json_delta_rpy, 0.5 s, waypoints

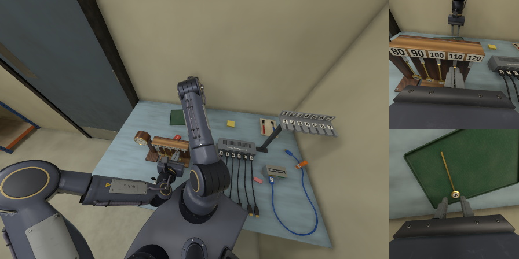R 471 -634 44, 1 -2 -100, 91 42 1, 31. L 266 -241 142, 42 -80 -43, -89 -46 0, 2. Base. Head -53 53. Camera 18 -62 740, 37 -48 -80, -79 -61 0

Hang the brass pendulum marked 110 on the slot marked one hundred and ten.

{"right": {"position": {"x": -0.2, "y": 0.2, "z": -0.3}, "rotation": {"roll": 0.2, "pitch": -0.1, "yaw": -0.7}}, "left": {"position": {"x": 4.6, "y": -8.2, "z": -5.4}, "rotation": {"roll": 1.8, "pitch": 0.8, "yaw": 0.1}, "grip": 0.00}, "base": {"forward": 0.1, "left": -0.2, "turn_left": 0.0}, "head": {"pan": 0.8, "tilt": -0.3}}
